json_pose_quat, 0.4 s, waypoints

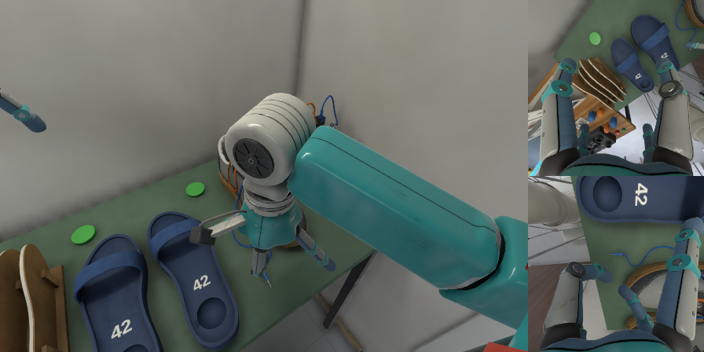R 298 -169 105, 0 1 -100, 60 -80 -1, 15, tips 0 -15 112, 95 0 110, 0 14 111, -94 0 110. L 479 88 312, 0 0 -100, 0 -100 0, 126, tips 0 73 123, 73 0 123, 0 -73 123, -73 0 123. Base. Head -36 44. Camera 142 -48 463, 58 -42 -70, -59 -81 0
{"right": {"position": [0.298, -0.169, 0.105], "rotation": [0.004, -0.948, -0.317, -0.003], "gripper": 0.015, "thumb": [0.000, -0.015, 0.112], "index": [0.095, 0.000, 0.110], "middle": [0.000, 0.014, 0.111], "ring": [-0.094, 0.000, 0.110]}, "left": {"position": [0.479, 0.088, 0.312], "rotation": [0.000, -1.000, 0.000, 0.001], "gripper": 0.126, "thumb": [0.000, 0.073, 0.123], "index": [0.073, 0.000, 0.123], "middle": [0.000, -0.073, 0.123], "ring": [-0.073, 0.000, 0.123]}, "base": [0.000, 0.000, 0.000], "head": [-0.629, 0.775]}

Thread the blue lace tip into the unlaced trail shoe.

{"right": {"position": [0.299, -0.169, 0.090], "rotation": [0.004, -1.000, 0.009, -0.002], "gripper": 0.016, "index": [0.096, 0.000, 0.109], "ring": [-0.097, 0.000, 0.107]}, "base": [-0.001, 0.000, 0.000]}
